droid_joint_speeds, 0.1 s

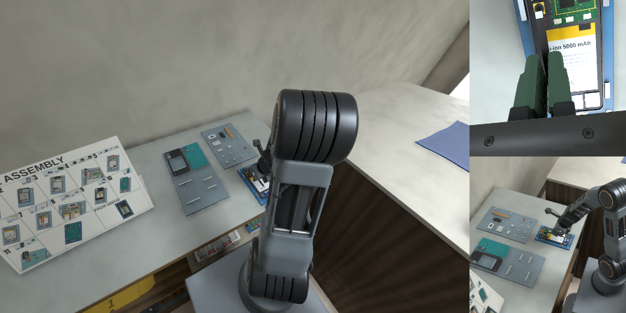R joints 37 13 137 56 18 -89, 380 -180 76, 41 1 -91, 0 -100 -1, 6. Torso joints 513. Base. Head -29 47. Camera 10 127 691, 60 -33 -73, -48 -87 0

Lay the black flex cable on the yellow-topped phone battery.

[0.10, 0.26, -0.01, 0.76, -0.08, -0.89, 0.93, 0.000, 0.000, 0.000, 0.00, 0.00, 0.00]
